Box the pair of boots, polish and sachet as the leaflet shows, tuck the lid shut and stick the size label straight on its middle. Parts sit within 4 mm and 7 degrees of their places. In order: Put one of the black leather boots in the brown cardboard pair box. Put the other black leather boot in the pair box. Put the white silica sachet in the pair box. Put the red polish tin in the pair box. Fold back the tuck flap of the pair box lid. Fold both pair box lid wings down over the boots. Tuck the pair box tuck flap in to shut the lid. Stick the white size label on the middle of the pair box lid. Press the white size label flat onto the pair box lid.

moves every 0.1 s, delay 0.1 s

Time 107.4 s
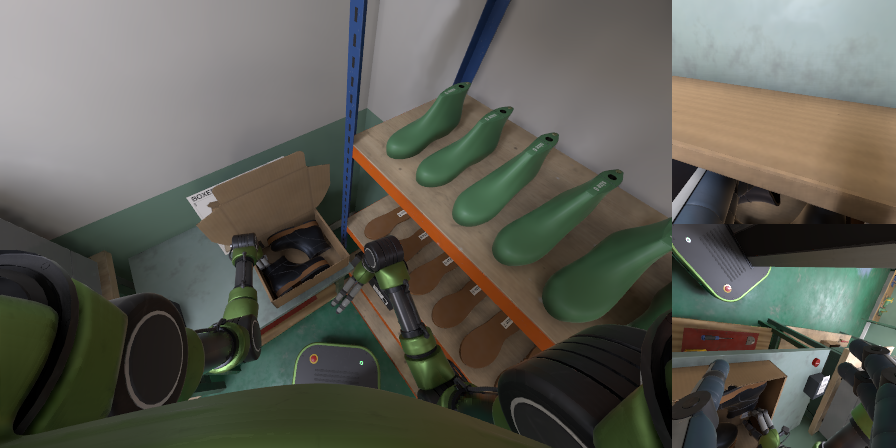C559 R504691305449576460463438430110t500436651i512569647m488559647e556658237 L421746351520596482448526582059t500584641i512510631m488507633e439657268

L502488496m500505497
L503485495m500504497
L503484495
L503487496t500499500
hold
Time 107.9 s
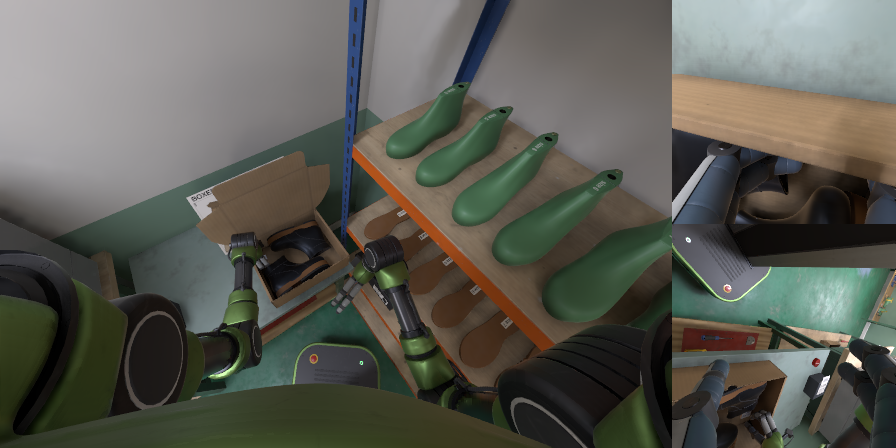C559 R504691305449576460463438430110t500436651i512569647m488559647e556658237 L422741349520596482448526582058t500584641i512510631m488509631e440657265

hold
hold
L500499499
hold
L502497496498500498500
L507492488493499493500
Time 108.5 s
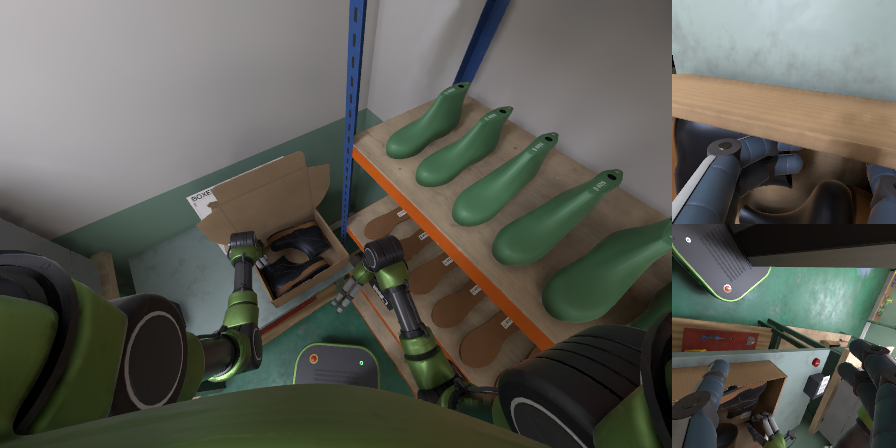C559 R504691305449576460463438430110t500436651i512569647m488559647e556658237 L422740349520596482448526582056t500583641i512510631m488509631e440657264

L512487481489498488500
L515485476486497484500
L515486475485497483500
L514492476485498485500
L512499480488499487500
